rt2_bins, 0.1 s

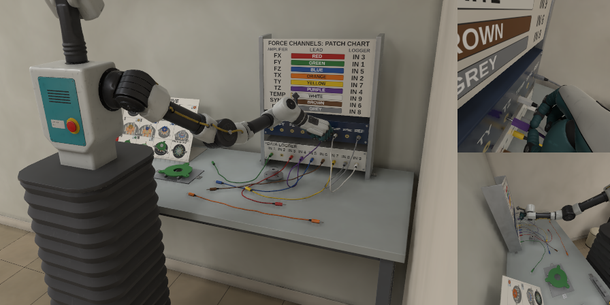R 621 -599 166, 46 -11 -88, 4 -99 15, 0, tips 17 37 106, 19 53 109, 7 45 64, -10 42 57, -22 41 52. Base. Camera -933 -920 736, 84 40 -36, 41 -91 -5

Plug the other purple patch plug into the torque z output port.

0 128 128 129 128 127 128 255 128 128 128 128 128 128 128 128 128 128 128 128 128 128 128 128 128 128
